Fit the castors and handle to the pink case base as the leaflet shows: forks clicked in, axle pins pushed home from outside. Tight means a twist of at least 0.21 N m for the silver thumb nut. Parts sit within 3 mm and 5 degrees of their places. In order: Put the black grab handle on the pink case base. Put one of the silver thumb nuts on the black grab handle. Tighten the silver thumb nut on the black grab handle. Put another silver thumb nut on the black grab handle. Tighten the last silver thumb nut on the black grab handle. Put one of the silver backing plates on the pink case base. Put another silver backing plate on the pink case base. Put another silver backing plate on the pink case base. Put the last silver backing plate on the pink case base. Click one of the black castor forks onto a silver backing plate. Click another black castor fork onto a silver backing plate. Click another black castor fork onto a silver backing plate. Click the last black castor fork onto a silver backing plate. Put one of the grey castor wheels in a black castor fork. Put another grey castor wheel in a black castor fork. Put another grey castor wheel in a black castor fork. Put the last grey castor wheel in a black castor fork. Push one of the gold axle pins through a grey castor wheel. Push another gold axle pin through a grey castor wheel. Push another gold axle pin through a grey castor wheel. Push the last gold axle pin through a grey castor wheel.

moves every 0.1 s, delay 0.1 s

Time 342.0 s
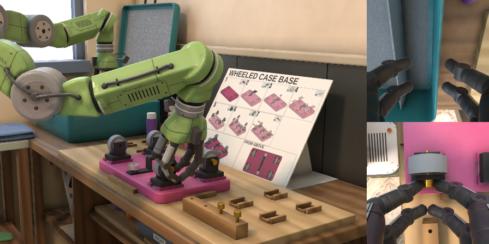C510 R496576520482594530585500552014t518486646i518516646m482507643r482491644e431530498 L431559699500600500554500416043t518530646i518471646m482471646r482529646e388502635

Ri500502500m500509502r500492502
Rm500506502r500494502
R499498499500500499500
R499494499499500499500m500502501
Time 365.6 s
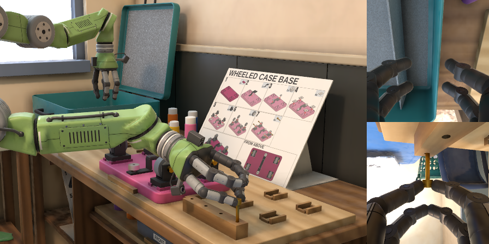C510 R525570475574535443561500579008t519488646i518512646m482505644r482495644e403543496 L431559699500600500554500416043t518530646i518471646m482471646r482529646e388503635

R490479522494496513500i500478489m500485492r500515492
R483485536491493521500
R479491549488489528500t500515493i500479490m500486493r500514493
R476496557487485532500
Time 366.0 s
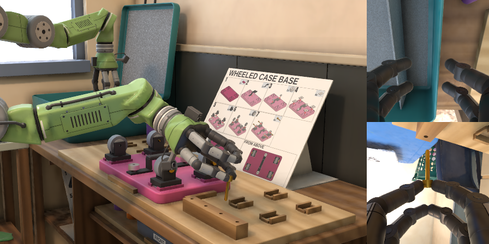C510 R522561482572540443557512581008t518488646i518512646m482505644r482494644e403542496 L431559699500600500554500416043t518530646i518471646m482471646r482529646e388503635

R476498559487483534500t500514494i500480491m500487494r500513494
R476498559488481534500
R476498559489479533500i500481492m500488494r500512494
R475499559491478533500t500513494
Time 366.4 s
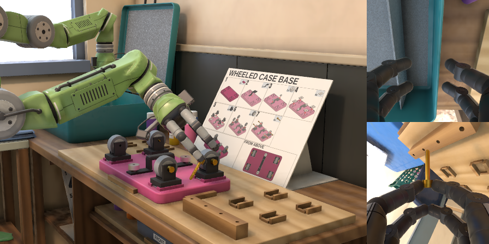C510 R510560508560562449519551584008t518488646i518512646m482505644r482494644e409539500 L431559699500600500554500416043t518530646i518471646m482471646r482529646e388503635

R475499559492477532500i501482492m500489494r500511494
R475499559494475531500t500512495i501483493m500490495r500510495
R474499558495474530500i501483493
R471498556495473527500i501483493
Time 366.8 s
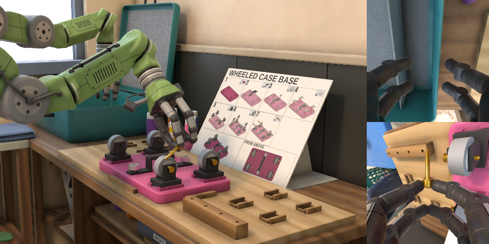C510 R499560533544579457468559574008t518488646i518512646m482505644r482494644e418533509 L431559699500600500554500416043t518530646i518471646m482471646r482529646e388503635

R466499554494472524500
R461499551493471521500
R459499550493470519500t500511495i501484493m500491496r500509496
R458500549493469517500i501484493
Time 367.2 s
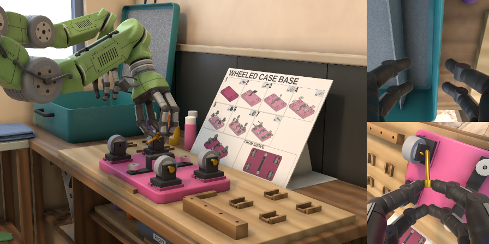C510 R485560555531588463425547547009t518488647i518512646m482505644r482494644e421524518 L431559699500600500554500416043t518530646i518471646m482471646r482529646e388503635

R458500549493469516500i501484493
R457499549494470516500i501484493
R457499549494469516500
R458499548495469516500
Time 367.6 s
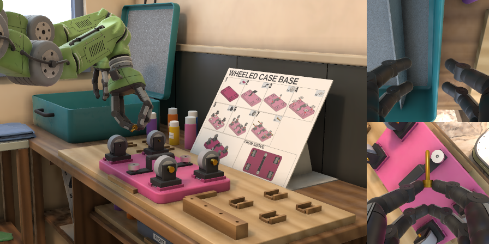C510 R468560576526590466405530505009t518488647i518512646m482506644r482494644e419516528 L431559699500600500554500416043t518530646i518471646m482471646r482529646e388503635

R458500548495469516500
R461504544496471514500
R467511537497475512500i501484493
R477522525499483508500i501484493
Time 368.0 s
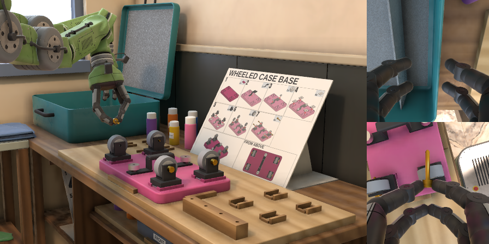C510 R451561596521592468408508462009t518488647i518512646m482506644r482494644e417510541 L431559699500600500554500416043t518530646i518471646m482471646r482529646e388503635

R488533512500491505500i501484493
R496534503i501484493
R499524499i501484493
R500512498i501484493
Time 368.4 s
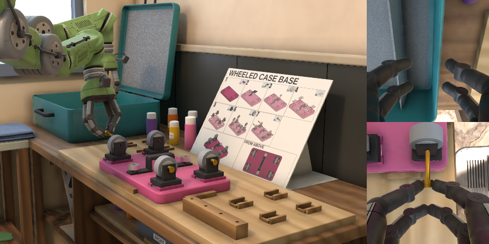C510 R444572603518593469415499447009t518488647i518512646m482506644r482494644e416515547 L431559699500600500554500416043t518530646i518471646m482471646r482529646e388503635

R500505498i502484493
Ri502484493
Ri502484493e500481500
Ri502484493e500481500
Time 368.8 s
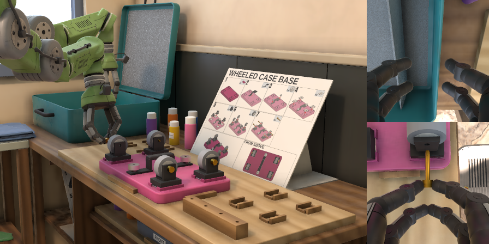C510 R444576603519594470415500447009t518488647i518512646m482506644r482494644e416517546 L431559699500600500554500416043t518530646i518471646m482471646r482529646e388503635

Ri502484493
Ri502484493
R499499497500499500500i502484493
R500499496500497500500i502484493
R500499495500497500500i502484493
R501499495i502484493
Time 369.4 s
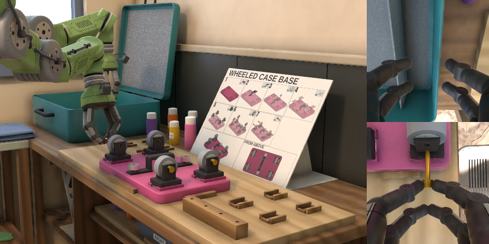C510 R444576603519594470416500446009t518488647i518512646m482506644r482494644e416518545 L431559699500600500554500416043t518530646i518471646m482471646r482529646e388503635

R501499496i502484493
R502499496i502484493
Ri502484493
R501499496i502484493
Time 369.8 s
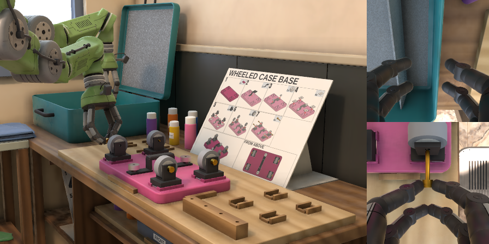C510 R445576601519594470417500445009t518488647i518512646m482506644r482494644e416518544 L431559699500600500554500416043t518530646i518471646m482471646r482529646e388503635

R501499496i502484493
Ri502484493
R500499498i502484493
Ri502484493
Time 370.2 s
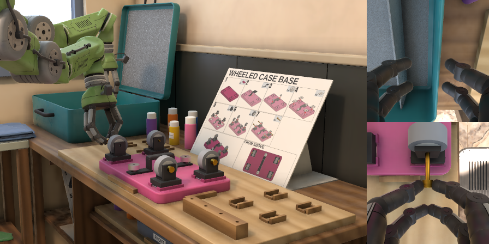C510 R445576601519594470417500445009t518488647i518512646m482506644r482494644e416518543 L431559699500600500554500416043t518530646i518471646m482471646r482529646e388503635

Ri502484493
Ri502484493
Ri503484493
R500499498i503484493
R501499496i503484493
R502500495i503484493
R502500494i503484493
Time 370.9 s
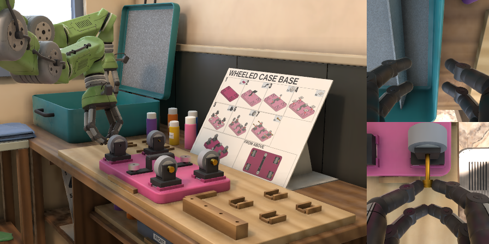C510 R446576600519594470417500445009t518488647i518512646m482506644r482494644e416518543 L431559699500600500554500416043t518530646i518471646m482471646r482529646e388503635

R502499495i503484493
Ri503484493
Ri503484493
Ri503484493
Ri503484493
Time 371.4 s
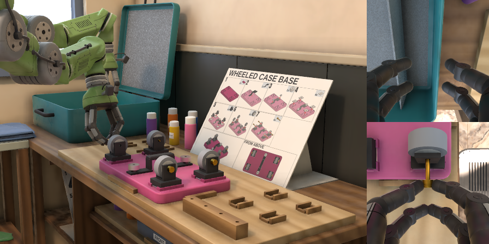C510 R446576599519594470417500445009t518488647i518512646m482506644r482494644e416519542 L431559699500600500554500416043t518530646i518471646m482471646r482529646e388503635

Ri503484493
Ri503484493
Ri503484493
Ri503484493
Ri503484493
Ri503484493
Ri503484493
Ri503484493
R501499496t499511495i503484493
R503499494i503484493
R504499492i504484493
R504499492t500511495i504485493
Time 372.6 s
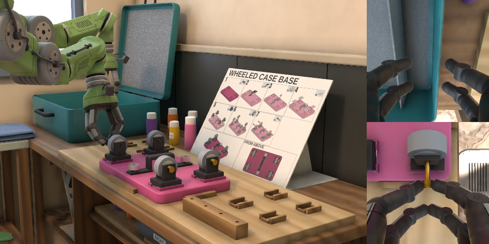C510 R447576598519593470417500445009t518488646i518512646m482506644r482494644e416519541 L431559699500600500554500416043t518530646i518471646m482471646r482529646e388503635

R504500491i503484493
R504500492i503484493
R504499492i503484493
R504500492i503484493
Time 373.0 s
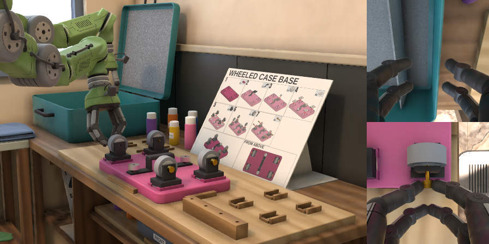C510 R449576595519594470417500445009t518488646i518512646m482506644r482494644e416520539 L431559699500600500554500416043t518530646i518471646m482471646r482529646e388503635

R503500493i503484493
R502500494i503484493r500510495
Ri503483493m500490495
R501500497t500512495i503483493
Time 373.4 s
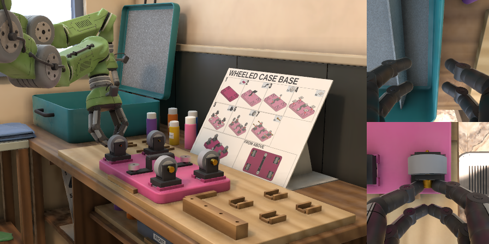C510 R450576593519594470417500445008t518488646i518512646m482506644r482494644e417520537 L431559699500600500554500416043t518530646i518471646m482471646r482529646e388503635

Ri503483493
Ri503483493
Ri503483493
Ri503483493
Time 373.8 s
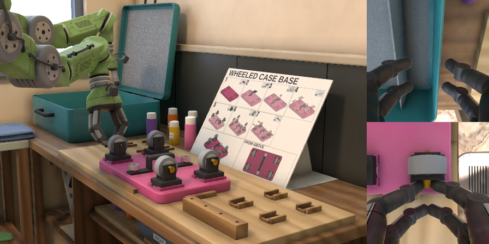C510 R450576593519594470417500445008t518488646i518512646m482505644r482494644e417520537 L431559699500600500554500416043t518530646i518471646m482471646r482529646e388503635

Ri503483493
Rt500511495i503485494m500491496r500509496
Rt500505498i501493498m500496498r500504498
Rt500499500i500500501m500501500r500499500
Rt500499500i500501500
Rt500499500i500502500m500501500r500499500
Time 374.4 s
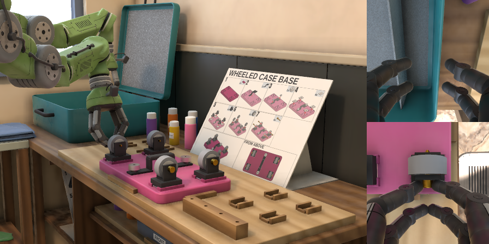C510 R450575593519593470417500445011t518487647i518513647m482507644r482493644e417520537 L431559699500600500554500416043t518530646i518471646m482471646r482529646e388503635

Rt500498500i500503500m500502500r500498500
Rt500496500i500505500m500504500r500496500
Rt500491499i500512500m500512501r500488501
Rt501487500i500520501m500518502r500482502
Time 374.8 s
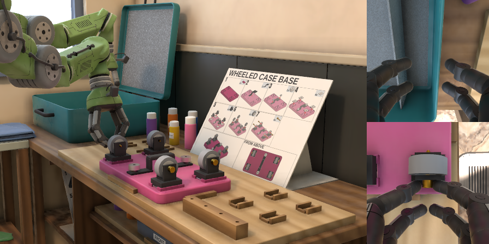C510 R450576593519593470417500445016t518483647i518514645m482510644r482490644e417520537 L431559699500600500554500416043t518530646i518471646m482471646r482529646e388503635

Rt501484500i500528500m500522502r500479502
Rt500485500i500525500m500520501r500481501
Rt500490500i500509500r500487500
Ri500499501
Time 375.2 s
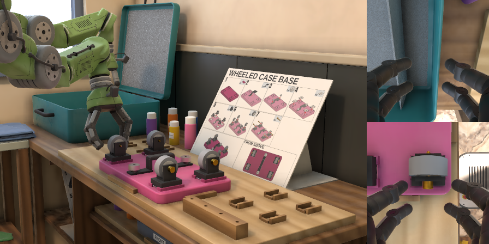C510 R450576593519593470417500445062t518465647i518542646m482533647r482467647e417520537 L431559699500600500554500416043t518530646i518471646m482471646r482529646e388503635

hold
hold
R500496499
R499490498
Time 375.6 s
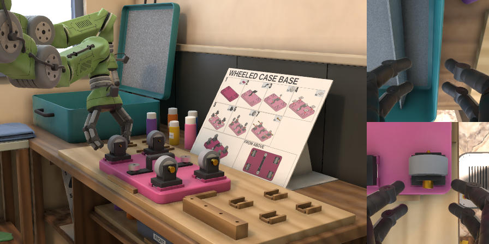C510 R450576593519593470417500445061t518462647i518539647m482537646r482463646e417520537 L431559699500600500554500416043t518530646i518471646m482471646r482529646e388503635

R498478501
R495466505
R492454511
R489448515
